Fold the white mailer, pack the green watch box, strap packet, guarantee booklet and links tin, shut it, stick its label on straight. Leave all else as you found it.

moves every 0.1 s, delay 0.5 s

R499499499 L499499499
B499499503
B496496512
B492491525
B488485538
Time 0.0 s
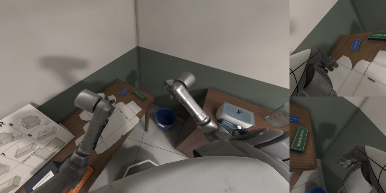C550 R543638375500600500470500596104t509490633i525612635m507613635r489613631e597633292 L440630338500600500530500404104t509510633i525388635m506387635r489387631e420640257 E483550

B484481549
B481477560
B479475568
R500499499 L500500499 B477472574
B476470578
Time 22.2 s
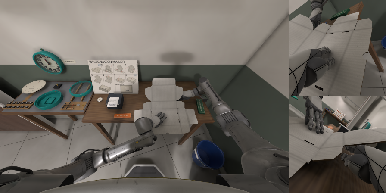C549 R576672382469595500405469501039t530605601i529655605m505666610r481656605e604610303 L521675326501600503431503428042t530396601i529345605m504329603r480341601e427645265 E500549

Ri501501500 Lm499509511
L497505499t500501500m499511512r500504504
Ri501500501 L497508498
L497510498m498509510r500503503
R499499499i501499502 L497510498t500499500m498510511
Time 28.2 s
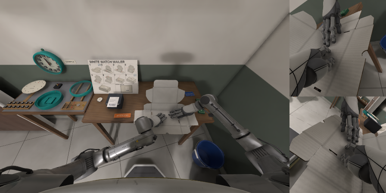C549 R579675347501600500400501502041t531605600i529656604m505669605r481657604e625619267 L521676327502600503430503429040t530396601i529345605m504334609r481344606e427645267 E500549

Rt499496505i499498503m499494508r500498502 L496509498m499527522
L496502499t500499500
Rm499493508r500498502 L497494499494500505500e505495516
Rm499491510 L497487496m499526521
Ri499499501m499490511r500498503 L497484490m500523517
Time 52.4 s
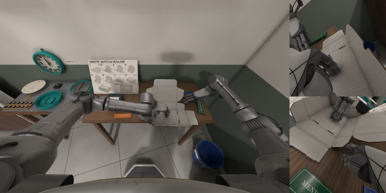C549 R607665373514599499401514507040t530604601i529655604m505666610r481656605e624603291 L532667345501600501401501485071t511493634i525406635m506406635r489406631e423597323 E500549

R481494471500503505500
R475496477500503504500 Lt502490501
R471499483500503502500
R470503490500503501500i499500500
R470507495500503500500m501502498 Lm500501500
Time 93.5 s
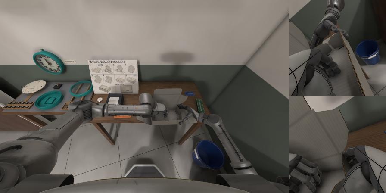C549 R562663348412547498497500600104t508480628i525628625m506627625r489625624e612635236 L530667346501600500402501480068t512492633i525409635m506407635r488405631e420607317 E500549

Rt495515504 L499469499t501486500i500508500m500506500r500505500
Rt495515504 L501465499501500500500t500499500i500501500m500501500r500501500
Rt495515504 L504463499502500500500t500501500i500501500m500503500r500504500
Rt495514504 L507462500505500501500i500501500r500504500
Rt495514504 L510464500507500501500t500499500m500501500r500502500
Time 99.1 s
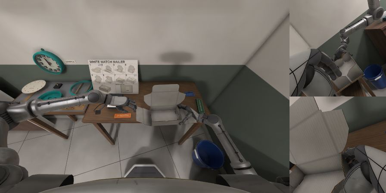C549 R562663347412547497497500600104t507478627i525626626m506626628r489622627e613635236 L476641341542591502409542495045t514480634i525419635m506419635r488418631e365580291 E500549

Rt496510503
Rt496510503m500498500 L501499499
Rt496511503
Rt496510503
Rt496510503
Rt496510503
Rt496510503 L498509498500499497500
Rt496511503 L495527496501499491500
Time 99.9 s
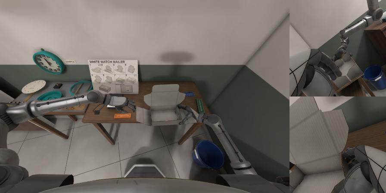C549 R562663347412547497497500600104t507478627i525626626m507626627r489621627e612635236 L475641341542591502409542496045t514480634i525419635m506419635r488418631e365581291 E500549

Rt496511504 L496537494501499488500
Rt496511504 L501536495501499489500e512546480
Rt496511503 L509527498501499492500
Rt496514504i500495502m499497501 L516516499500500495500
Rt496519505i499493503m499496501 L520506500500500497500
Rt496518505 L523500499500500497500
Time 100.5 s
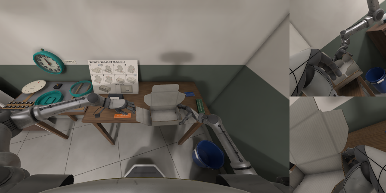C549 R562663347412547497497500600104t507479627i525626626m507626627r489621627e612635236 L474648340549587502413549495045t514480634i525419635m506419635r488418631e365587287 E500549

Rt496516504i500494503 L525497499500500497500m500494502
Rt495515504m500496501 L524492501500500497500m500495502
Rt495514504 L522490500500501496500e510504511
Rt495512504i500496502m500497501 L521491500500501495500m500499501e511507508
Rt495510503i500495502 L520492500500500495500m501500500
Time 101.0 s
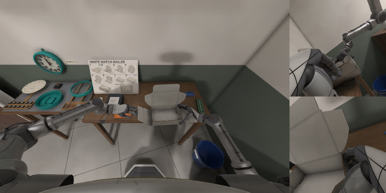C549 R563663348412548498497500600104t508479627i525627626m506626627r489622626e613635236 L480656340560580504421560495042t514480634i524420635m506423634r488418631e371604281 E500549

Rt495511503 L520495500501500494500m501501500
Rt495514503i499494502 L520497500501500495500
Rt495515504 L519497500500500496500m500501499
Rt495515504 L518497501
Rt495513504 L517498501
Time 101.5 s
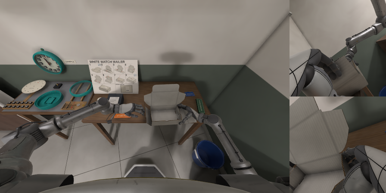C549 R562663347412547497497500600104t507479627i525627626m507626627r489622627e613635235 L493652340568574504426568495045t514480634i525419635m506417636r488418631e378609284 E500549

Rt495512503i500495502 L516499500
Rt495513504 L514501499i500499500
Rt495515504 L513502499e509501508
Rt495515504i499495503 L512503500i501499500m500501500e509502507
Rt495516504m499496501 L511505500i501498501e509503506
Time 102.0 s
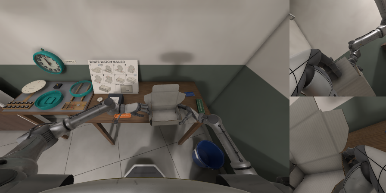C549 R562663347412547497497500600104t508480627i525626626m507626627r489622627e612635236 L502651341572570504431572496044t514480634i525420635m507418635r488418631e384614286 E500549

Rt495516504i499494503 L510507499
Rt495514504 L509507499500500502500i500500501m499499501r500501500
Rt495512503i500494502m500497500 L508508499500500505500i500501500
Rt497506502i500497501m500498500r501498501 L507508500500500510500t500498499i499502499r500503500
Rt500501500i500501500m500500501r501500500 L506507500499500514500t501493499i499505499m500501500r500506500
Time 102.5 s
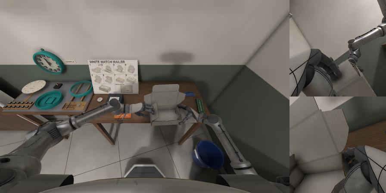C549 R562663347412547497497500600104t508480627i525627626m507626627r489622627e612635236 L510653341572570504431572496044t514480634i525419635m507420634r488418631e389616290 E500549

Rt500499500i500501500m500501500r500501499 L505505500499500515500t501492499i499505499r500506500
Rt500499500i500501499m500501499r500501499 L503503499499500513500t500493500
Rt500499500i500501499m500501498r500502499 L507502496499501511500t500496500m500502500
Rt500502501i500499501m500499500r500499500 L505502497499501511500t500497499
Rt500498500i500502498m500502498r500502498 L502504499500500515500t500495499i500503500m500502500r500501500
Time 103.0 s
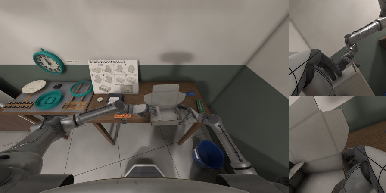C549 R562663347412547497497500600104t508479627i525627625m507627627r489622627e612635236 L514656341565576504424565496043t514479634i525420635m506419635r488420631e390612295 E500549

Rt500497499i500502497m500503497r500503498 L501506501500499520500t500495499r500501500
Rm500504497r500503498 L502507501499500523500t499497500i500504500m500502500r500502500
Rt500498499i500501499m500501499 L502508501499500522500t499498500i500504500m500502500
Rt500498499i500499501r500502498 L502509500499500520500t499499500i500504500r500502499
Ri500498502m500499501r500503497 L501508499499500516500t499498500i500504500m500502500r500501500
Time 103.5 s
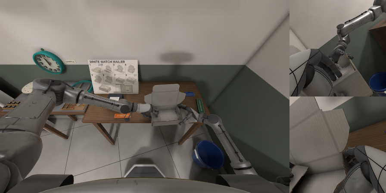C549 R562663347412547497497500600104t507477627i525630624m507628626r489624625e613635235 L515658340548588502412548495035t515473633i524423635m506421635r488425631e399577323 E500549

Rt500499500i500497503 L501505498500501511500t500496499m500502500r500501500
L500503498500501507500t500494499i500504499m500503500
Ri500496502 Lt500493499i500504499m500503500r500501500
Ri500496502 L499501498500500501500t500493499i500505499r500501500
Ri500496502 Lt500492498i499505499m500503499
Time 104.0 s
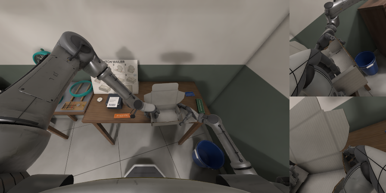C549 R562663347412547497497500600104t507473625i525633621m507631623r489628622e612635235 L514663341513599501401513493029t515470633i525426635m506424635r488427631e442539337 E500549

Ri500496502 L500500498t500491498i499506499m500503499r500502500
Lt500490497i499507498m500503499
L500499499t500489497
Rt500502501 L499499501500499500500t500487497i500507499m500503500r500502499
L498499502500498499500t500487497i500507499
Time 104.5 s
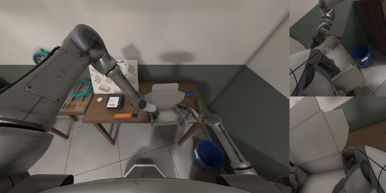C549 R562663347412547497497500600104t506471625i525631623m507631624r489630620e612635235 L514664341507600500400507494022t516467633i525429635m506428635r488428631e449536336 E500549

L498499502500497499500t500486496i499508498m500503499
L497500502500497500500t500484495i499511497m500505499
Rt500502500 L497499502500497500500t501483494m500506498
L497499502t501482494i499511497
L497500502500498500500t501480493i498511497m500506498r500502500
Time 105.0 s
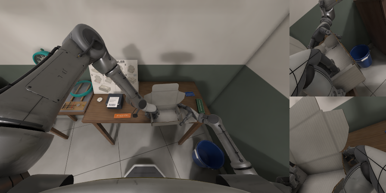C549 R562663347412547497497500600104t506471625i525631623m507631624r489630620e612635235 L514664342506600500400506493018t516465633i525431635m506430634r488431631e450536336 E500549

Lt501479493m500507498
Rt500498499 L498499501501498500500t501478492i498512496
Rt500497499 Lt501477491i498513495m500508497r500503499
Rt500496498 L499500499500499500500t501476491i498514495r500504499
Lt501475490m499508497
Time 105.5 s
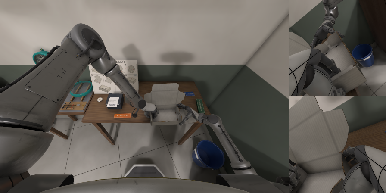C549 R562663347412547497497500600104t507475626i525630623m507631624r489630620e612635235 L513664343507600500401507489016t516464633i525432635m506431634r488430631e449536336 E500549

Rt500497498 Lt501475490
Lt501474489i498512496m499507498r500503499
Rt500495497 Lt501474489i498512496m500507498r500503499
Lt501474489i499512496
Lt501474488i499512495m500507497r500503500
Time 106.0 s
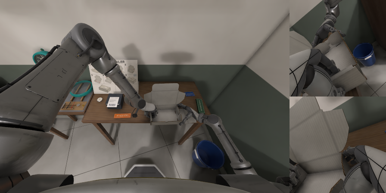C549 R562663347412547497497500600104t507474626i525630623m507631624r489630620e612635235 L512664343507600501401507487012t517463633i525435634m507433634r489432630e449535336 E500549

Rt500499499 L500497499t501473488i499513495m499508497
Rt500501501 L500496499t501472487i498514495m499509497r500504499
Ri500499501 L500496500t501470485i498515494m499509496r500505499
Rt500503502 L500497500t501469485i497516494m500510496
Lt501467484i497516493m500511495
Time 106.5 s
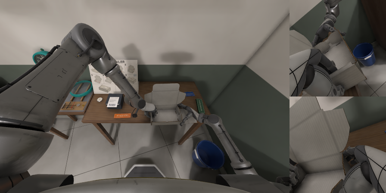C549 R562663347412547497497500600104t506469623i525629624m507631624r489630620e612635235 L512664343507600501401507487004t517458632i525439634m507437634r489434630e449536336 E500549

Rt500503501i500499500 Lt501466483i497517493r500506498
Lt501465482i497517492
Rt500502501i501499500 Lt501464481m499511495
Rr500501500 Lt502464481i496518492r500506498
Ri500497502m500498501r500497502 L500500499500500501500t502463479i497519491m499512494
Rt499505502i499496502m500497501r500495504 L501502499500500503500t502462479r501507498
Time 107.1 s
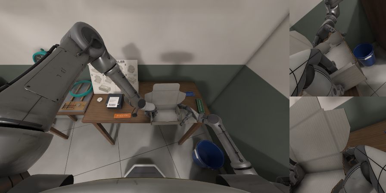C549 R562663347412547497497500600104t506470624i525630623m507631624r489630620e612635235 L512663343507600501401507487004t517458633i525440634m507437634r489435631e449535336 E500549

Rt499505502 L501504499500500504500t502461478
Rt499505503r500497503 L501505499500500505500t502460478i492517492
Rt499505503 L500505498499500504500t502460477
Rt499504503 Lt502460477
Rt499504502i501497502m500498501r500499500 Lt502460477i495518491
Rt499504502i501496502 Lt502460477
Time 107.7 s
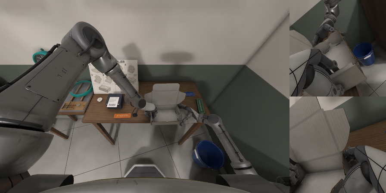C549 R562663347412547497496500600104t506470624i525630623m507629624r489628622e612635235 L512664344505600501401505487003t517459633i530441634m506438634r489436631e451534336 E500549

Rt499502501 L500504499t502461478i497519491
Rt499501500i500498501m500499500 L500505499500499500500t502461478
Rt499499499 L500507499t501461478
Rt499499499 L500508499t501461478
Rt499499499 Lt505460477i502521490m500510496r499505498
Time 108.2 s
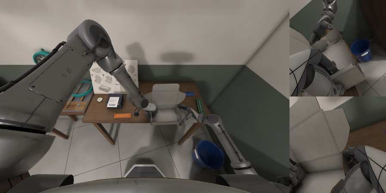C549 R562663347412547497497500600104t507473625i524629624m507629625r489625625e612635236 L512664344500600500401500488003t517459633i524440634m506438634r489437631e456533335 E500549

Rt499499499i500499500m500500501 Lt505460477
Rm500501500 Lt505460477
Lt505460477i495520490
Ri500500501 Lt505460477
Lt505460477
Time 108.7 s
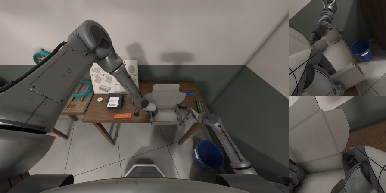C549 R562663348412547497497500600104t507472625i524629624m506628625r489625624e612635236 L513664344500600500401500488003t517459633i519440634m506439633r489437630e457533336 E500549

L500509498t505460477r500505499
L500511498t505460477
Lt505460477
Rt499498499 L500511498t505460477
Lt505460477
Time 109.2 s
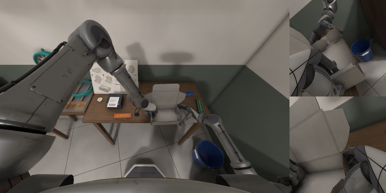C549 R562663348412547497497500600104t507472625i524630623m506630625r489625624e612635236 L512664344500600500401500487003t517459633i526441634m506439633r488437630e457533336 E500549

Lt505460477
Rt500501500i501499500m500501499r500503497 Lt505460477r500506498
Rt500501500r500504496 Lt505460477
Rr500507495 Lt505460477
Rr500504498 Lt505460477
Rt500498499 Lt505460477
L500500500500500500500t505460477
Rt500497498 Lt505460477
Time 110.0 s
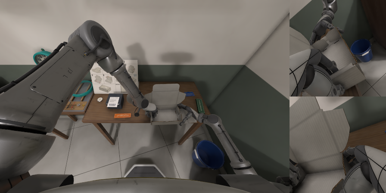C549 R562663348412547497497500600104t506471624i524630623m506630624r488626623e612635236 L513665345500600501401500487003t517459633i526441634m506439633r488437631e457533336 E500549

Rt500498499 Lt505460477
R499499498 Lt505460477
Ri500498501 Lt505460477
Rt500500499 L499504498t505460477
Rt500501500 L499509498499499500500t505460477
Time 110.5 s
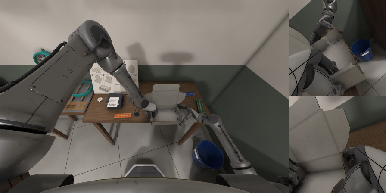C549 R562663348412547497497500600104t507472625i525631623m506631624r488631620e612635236 L512664344500600501401500488003t517459633i526440634m506438634r488437631e457533336 E500549

L498513497t505460477
Ri501497501 L498513497t505460477
Rt500496498 Lt505460478
Rt500497499i501497502 Lt505460478
Ri501497502 Lt505460478
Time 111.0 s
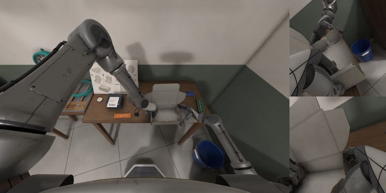C549 R562663347412547497497500600104t506471624i525631623m506631624r488631620e612635235 L512664344500600501401500488003t517459633i526440634m506438634r488437631e457533335 E500549

L498513497t505460478
L498515497t505460478
L498516497t505460478
L498516497t505460477
Ri501496502 Lt505460477
Lt505460477
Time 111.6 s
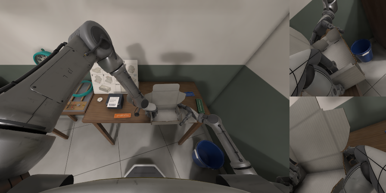C549 R562663348412547497497500600104t506471624i525631623m506631623r488631620e612635236 L513665345500600501401500487003t517459633i526441634m506438633r488437631e457534336 E500549

Lt505460477
Lt505460477
Lt505460477
Rt500498498i501500500m500502498r500502498 Lt505460477
Rt500498497 Lt505460477
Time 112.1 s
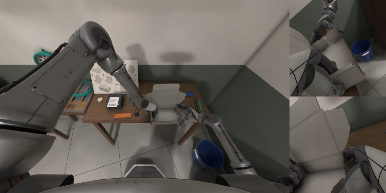C549 R562663348412547497497500600104t506471624i525630623m506631623r488631620e612635237 L513665345500600501401501487003t517459633i526441634m506439633r488437631e457534336 E500549

Ri501501499r500502498 Lt505460477
Lt505460477
Rt500500498i500502498m500502498r500503498 Lt505460477
Rt500499497i500503497m500503498r500503497 Lt505460477
Rt500499497i500503497m500503498 Lt505460477
Rt500500498 Lt505460477
Rt500498497i500503498m500502498r500502498 Lt505460477
